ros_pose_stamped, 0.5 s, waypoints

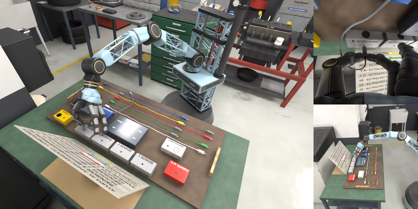R 1048 294 76, 49 48 -73, -58 80 13, 5, tips 0 -16 158, 30 97 175, 0 12 160, -30 97 176. Base. Camera 1078 890 704, -44 -58 -68, -83 56 5
pose: {position: {x: 1.0479, y: 0.2936, z: 0.0762}, orientation: {x: -0.266, y: 0.891, z: 0.170, w: 0.326}}
gripper: {position: 0.0048}
thumb: {thumb_x: 0.0000, thumb_y: -0.0163, thumb_z: 0.1579}
index: {index_x: 0.0303, index_y: 0.0970, index_z: 0.1751}
middle: {middle_x: 0.0000, middle_y: 0.0118, middle_z: 0.1602}
ring: {ring_x: -0.0303, ring_y: 0.0967, ring_z: 0.1755}
base: {forward: 0.0000, left: 0.0000, turn_left: 0.000}

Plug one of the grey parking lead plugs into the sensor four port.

pose: {position: {x: 1.0491, y: 0.2952, z: 0.0622}, orientation: {x: -0.266, y: 0.894, z: 0.170, w: 0.317}}
gripper: {position: 0.0000}
thumb: {thumb_x: 0.0000, thumb_y: -0.0004, thumb_z: 0.1479}
index: {index_x: 0.0303, index_y: 0.0949, index_z: 0.1759}
middle: {middle_x: 0.0000, middle_y: -0.0138, middle_z: 0.1433}
ring: {ring_x: -0.0303, ring_y: 0.0956, ring_z: 0.1755}
